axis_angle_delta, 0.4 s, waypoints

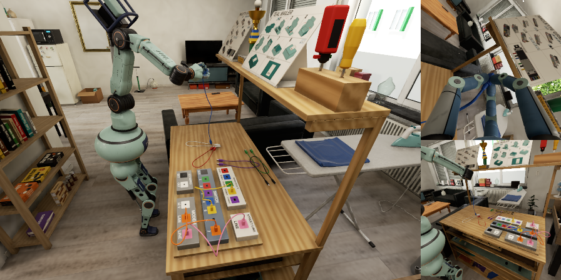R 517 -47 1347, 64 76 -8, 69 -53 49, 6, tips 0 -13 145, 6 4 144, -10 7 145. Base. Camera 354 -1261 1580, 14 86 -50, 99 -16 0

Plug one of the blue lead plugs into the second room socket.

position: 0.4 5.6 -0.2; rotation: -0.23 -0.97 0.04 0.3; gripper: 0.0; thumb: -0.2 1.4 -0.8; index: -0.1 -0.1 -0.1; middle: 1.5 -1.7 -1.3
base: 0.0 0.0 0.0
